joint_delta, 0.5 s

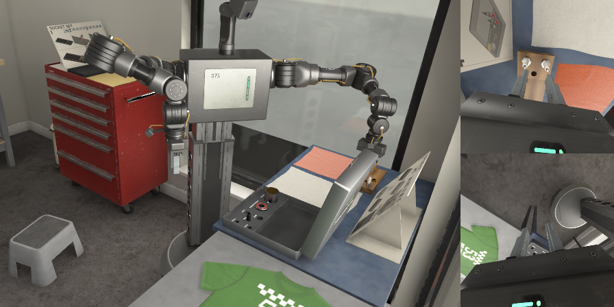R joints 124 38 -126 135 -62 9 90, 399 -268 233, 0 0 -100, -100 0 0, 34. L joints 101 90 -115 106 -76 -3 49, 325 598 112, 0 -1 -100, -83 -55 1, 35. Torso joints 777. Base. Camera 1596 -469 916, -84 28 -45, 29 96 7

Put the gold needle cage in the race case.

L449520489350568528389500 B500500500
